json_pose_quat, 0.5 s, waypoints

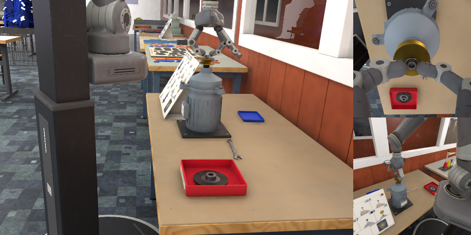R 479 5 316, 0 0 -100, 85 -53 0, 13, tips 0 -20 158, 30 122 159, 0 17 160, -30 120 161. Base. Camera -400 -1036 488, 55 78 -31, 82 -57 4
{"arm": {"position": [0.479, 0.005, 0.316], "rotation": [0.002, 0.875, 0.483, 0.000], "gripper": 0.013, "thumb": [0.000, -0.020, 0.158], "index": [0.030, 0.122, 0.159], "middle": [0.000, 0.017, 0.160], "ring": [-0.030, 0.120, 0.161]}, "base": [0.000, 0.000, 0.000]}

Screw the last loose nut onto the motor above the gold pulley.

{"arm": {"rotation": [0.001, 0.536, 0.844, 0.000], "index": [0.030, 0.125, 0.157], "ring": [-0.030, 0.125, 0.157]}}
